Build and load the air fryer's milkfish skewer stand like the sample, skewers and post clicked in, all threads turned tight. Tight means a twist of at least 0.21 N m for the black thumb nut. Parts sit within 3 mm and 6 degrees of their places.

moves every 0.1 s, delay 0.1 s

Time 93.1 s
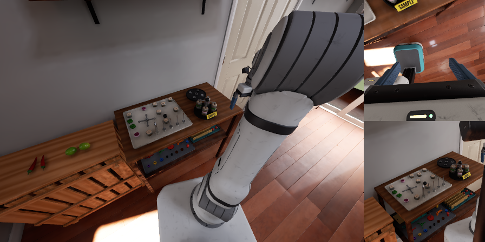C548 R579606368500600500598500521110e539517290

hold
B500500497
B500500488
B500500475
R501500500 B501500458
R501500500 B501500441
B501500426
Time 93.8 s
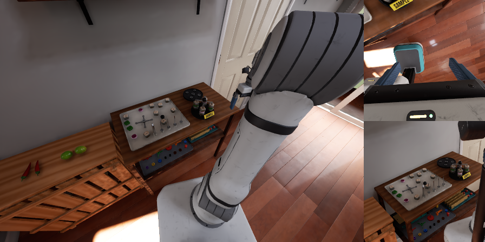C548 R579606368500600500598500521110e538517290

R501500499 B500499412
B501499402
B502498392
R501500501 B502498386
R501500500500501500500 B501498383
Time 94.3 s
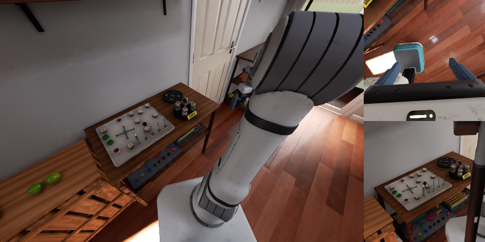C548 R579606368500600500598500521110e538517289

B502496385
B502495387
B501496391
R498499498 B500495399
B501492412
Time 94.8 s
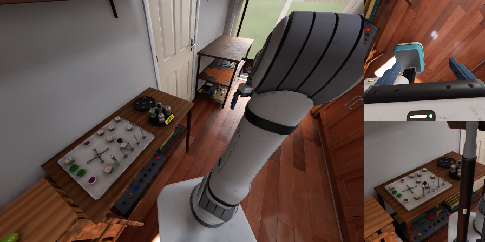C548 R580606368500600500598500520110e538517290

B501492423
R498499500 B500492434
B501490452
R500502503500499500500 B500491471
B500491485
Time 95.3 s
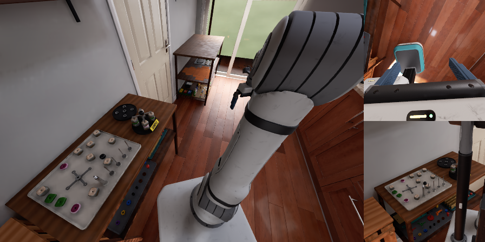C548 R579606368500600500598500520110e538517289

R498499499 B502490501
B504490517
B507490532
R499499500 B510491552
B513491570
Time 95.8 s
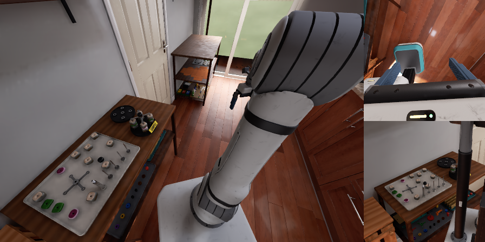C548 R579606369500600501598500521110e539517289

R498500501 B516492587
B518493602
B520495616
R499500501500499500500 B522496628
B524498636
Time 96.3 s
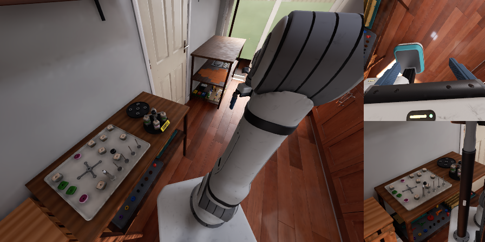C548 R578606369500600501598500521110e539517288

R499500500 B525499640
B527501645
B527503646
B527505646
R500500500 B528507640
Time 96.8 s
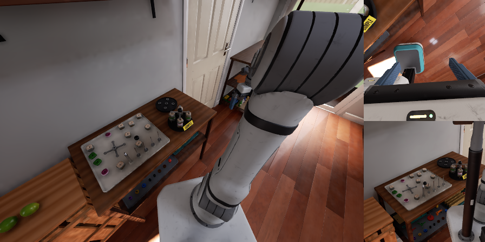C548 R578606369500600501598500522110e540517288

B528508631
B525508624
B524511611
R500500499 B523514591
B518511574
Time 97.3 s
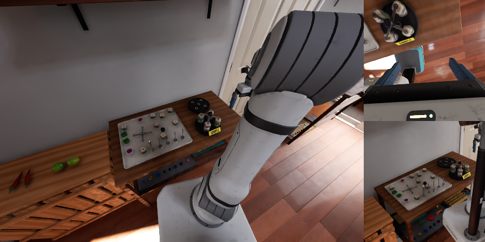C548 R578606369500600500598499522110e540516289

R505500497 B513511559
R504499497500501500500 B512516536
B508516524
B505516517
R504499498 B502517509
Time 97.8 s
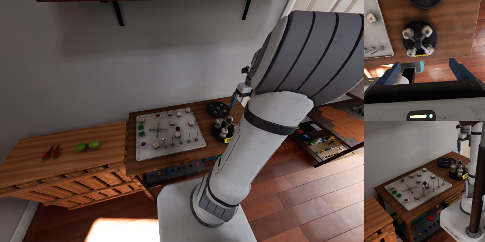C548 R578606368501600500598499521110e539517289

hold
R501500500
R501500499
hold
hold
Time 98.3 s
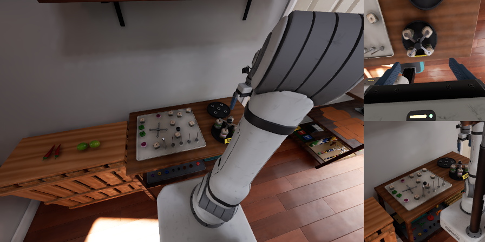C548 R578606368500600500598500521110e539517290

hold
hold
hold
R490504497500500500460 B500500500
R479508494500500500460
R465513491500500500460
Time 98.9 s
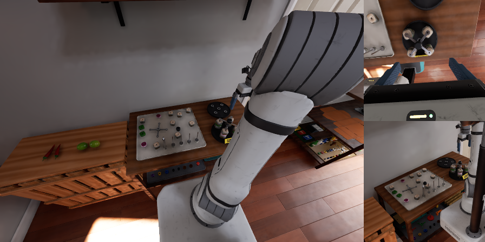C548 R576607368500600500598500521107e537516288

R458517489500500500460
R452519487500500501460
R450519487500500501460
R450519487500500500460
R450520487500500500460
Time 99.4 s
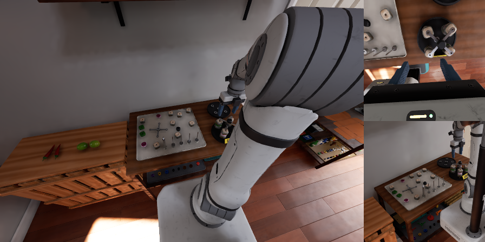C548 R557614363500600500598500521066e532515282

R450520486500500501467
R451520487
R453519488
R457519489
R471519492
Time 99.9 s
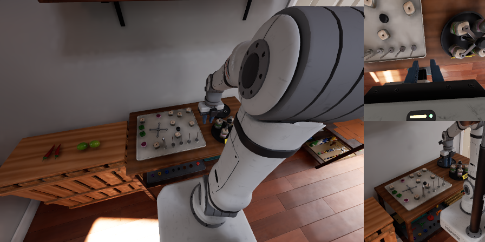C548 R532624356500600500598500521024e529514278

R485518496
R496512499
hold
R500500500
hold
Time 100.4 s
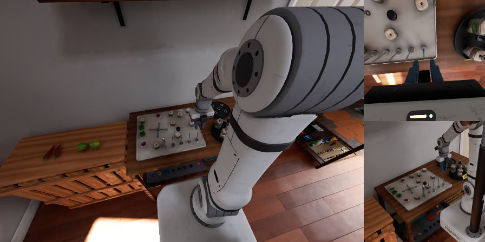C548 R524631354500600500598500521024e528515281

hold
hold
R500510500
R499522500499500499500
R499533500
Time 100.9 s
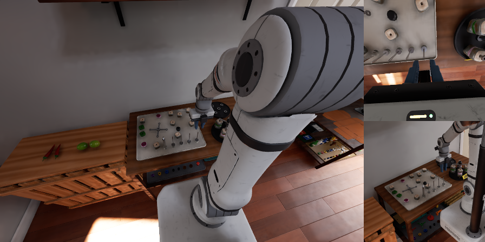C548 R524632355500600501598500521024e528515282

R499535500
R500535499
R500533499
R500526500
R500518500
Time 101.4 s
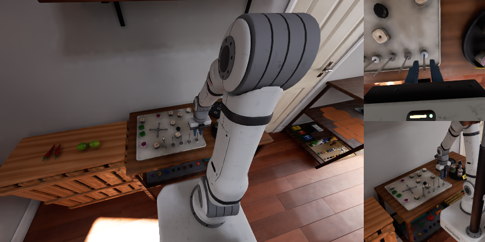C548 R523649354500600499598500521024e527518296

R500508500
R500503500
hold
hold
R500499500500500500476
hold
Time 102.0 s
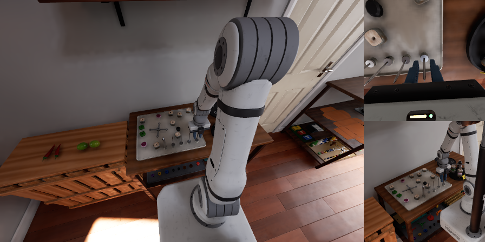C548 R523654354500600499598500521024e527519301

hold
hold
hold
hold
R500494500
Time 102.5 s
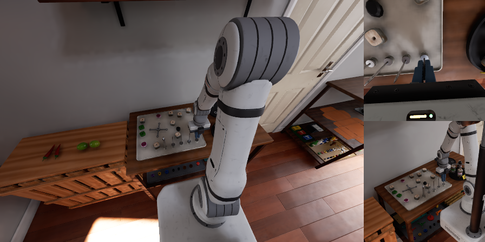C548 R523654354500600499598500521004e527519301

R500482500
R503469505
R509460513
R518466525
R526481538
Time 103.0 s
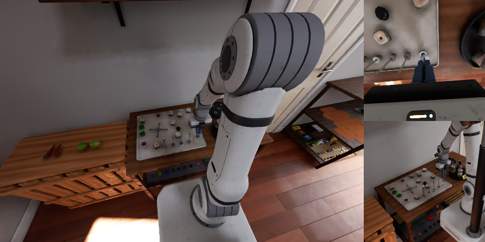C548 R526641358500600500598500521003e528517292

R532495547
R534501551
R535501550
R534501549
R534501550501500500500
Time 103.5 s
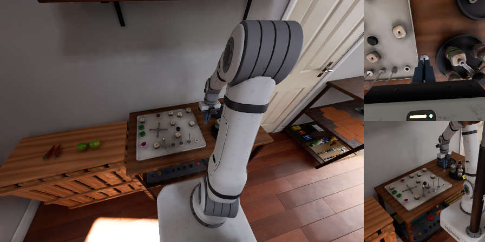C548 R542639381500600499598500521003e534523311

R534501550
R534500550
R534500550
R534501550
R534501550
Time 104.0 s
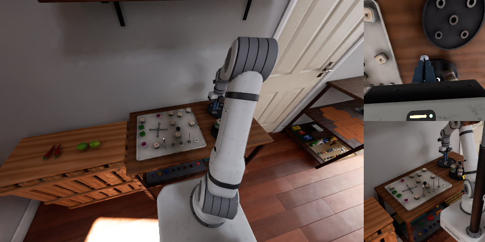C548 R557639403500600499598500521003e541532326

R534501549
R534500549
R533501548
R531503545
R524509535
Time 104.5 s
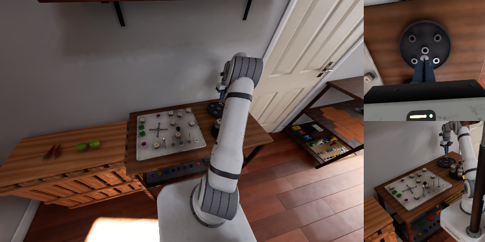C548 R576640430500600499598500521003e552554347

R514515520
R505515508
R501508502
hold
hold
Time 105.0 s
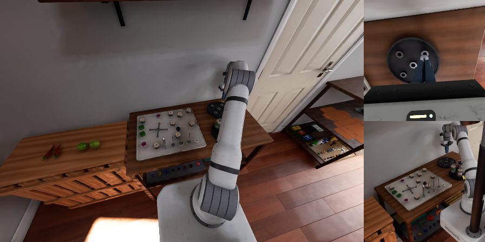C548 R581645437500600500598500521003e554562352

hold
R500502500
R500504500
R501506499
R501505499
R501505500
R500505500
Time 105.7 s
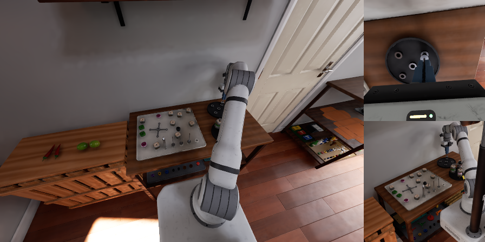C548 R581647437500600500598500521003e555562352

R500506500
R500505499
R500505500
R500505500
R500506500
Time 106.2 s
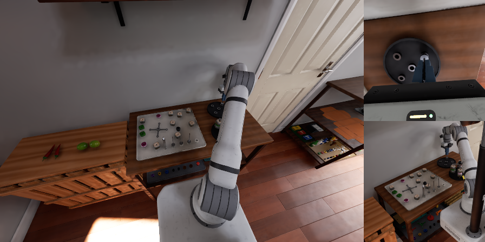C548 R581650437500600500598500521003e555563352

R500505500
R500505500
R500506500
R500508500
R500511500
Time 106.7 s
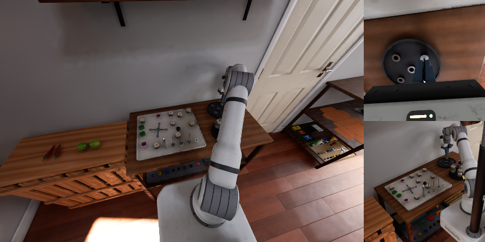C548 R581652438500600500598500521003e555564353

R500513500
R500515500
hold
R500501501
hold
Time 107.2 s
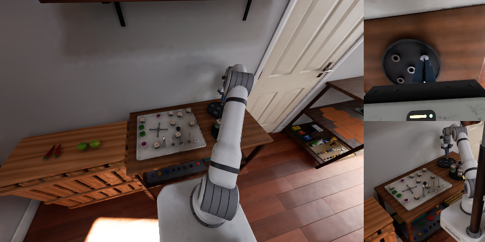C548 R582652438500600500598500521003e555565354

hold
hold
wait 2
R500499500
R500498500
hold
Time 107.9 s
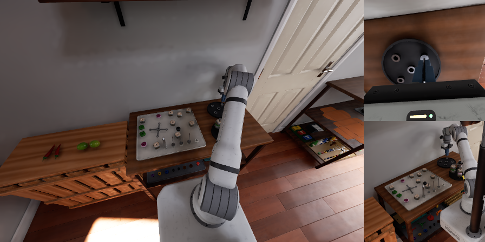C548 R581652437500600500598500521003e555564353

hold
hold
R500498500500500500521
hold
R500498499
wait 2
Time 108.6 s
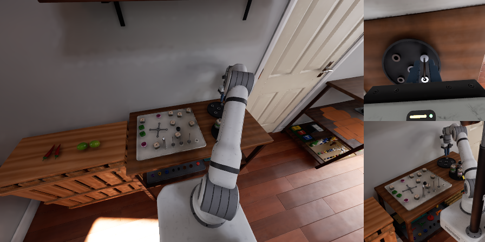C548 R581652437500600500598500521024e555564353

hold
R500493500
R500481500
R499465499
R498452498
R491453489
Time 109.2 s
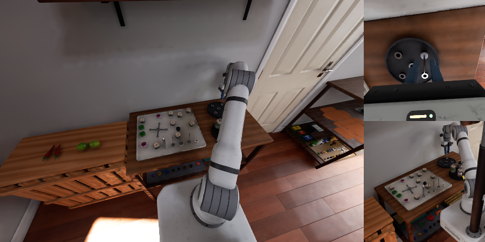C548 R581645437500600500598500521024e554561351

R479465474
R468481460
R463492453
R462499452
R462501452
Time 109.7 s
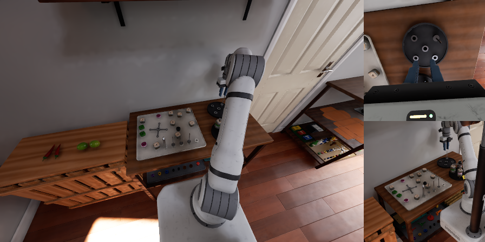C548 R569630421500600500598500521024e545539334

R461500452
R462500452
R462500452
R462501452
R462500453
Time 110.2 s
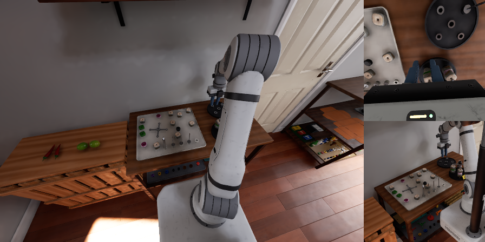C548 R549630398500600500598499521024e535525315

R462500453
R462500453
R461501452
R462501452
R462500452
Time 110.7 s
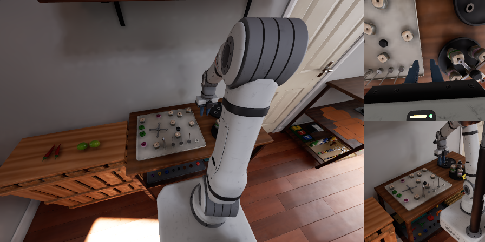C548 R532631376501600500598499521024e530519300

R463500453
R463500455
R470504464
R481511477
R491513490
